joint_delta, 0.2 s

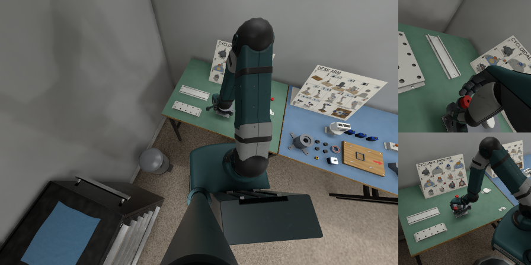R joints -2 47 131 -35 0, 499 28 130, 1 0 -100, 100 3 1, 33, tips 16 25 124, 21 69 125, 4 77 126. Torso joints 801. Base. Camera -5 171 926, 36 -2 -93, -7 -100 0

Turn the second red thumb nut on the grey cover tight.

R534498503504498497t499499500i500500500m500491498 B500500500
